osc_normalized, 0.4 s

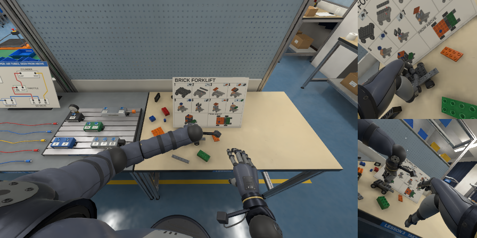R 389 -121 965, 62 17 -77, 74 20 64, 96, tips 15 -12 123, 21 106 124, 4 106 125, -13 107 122, -28 104 102. L 561 51 843, 0 0 -100, -98 -21 0, 0, tips 17 -41 105, 20 -50 106, 7 -45 64, -10 -42 57, -22 -41 52. Base. Head 15 50. Camera 126 20 1508, 63 17 -76, 26 -97 0

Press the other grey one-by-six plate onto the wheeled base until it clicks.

[0.000, 0.000, 0.000, 0.000, 0.000, 0.000, -1.00, 0.000, 0.000, 0.000, 0.000, 0.000, 0.000, 0.000, 0.000, 0.000, 0.000, 0.000, 0.000, 0.000, 0.000, 0.000, -0.360, 0.130, 0.096, -0.083, -0.010, -0.243, 0.67, -0.008, 0.112, 0.011, -0.016, -0.116, 0.023, -0.006, 0.013, 0.052, 0.001, 0.003, 0.028, 0.003, 0.007, 0.035, 0.000, 0.000, 0.000, 0.000, 0.000]
